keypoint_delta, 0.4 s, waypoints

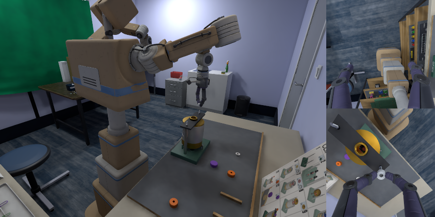R 204 322 848, 0 100 0, -18 0 98, 16, tips 0 -15 145, 0 17 146. L -125 237 1277, 0 100 0, 76 0 -65, 126, tips 0 75 146, 0 -74 147. Base. Camera 590, 0 38 92, 100 0 0

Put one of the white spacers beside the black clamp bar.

R500521499498499514503499486t500511496i500485494 L500500500 B500500500
